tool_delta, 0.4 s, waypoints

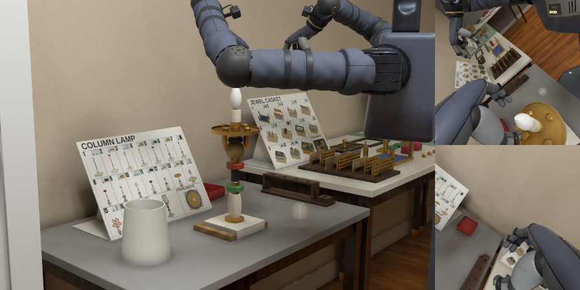R 259 86 1868, 0 100 0, -76 0 65, 50, tips 15 14 124, 24 79 125, 6 79 125, -10 40 67, -21 39 60. L 53 101 1597, 0 100 0, -74 0 -67, 50, tips 15 -14 124, 23 -79 126, 6 -79 125, -10 -40 66, -21 -39 60. Base. Camera 560, 0 19 98, 100 0 0

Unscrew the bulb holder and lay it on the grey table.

R500501500500500500501t500500500i500500500m500500500r500501499l500500500 L500499512499500555501t500500500i500500500m500500500r500500500l500500500 B500500500
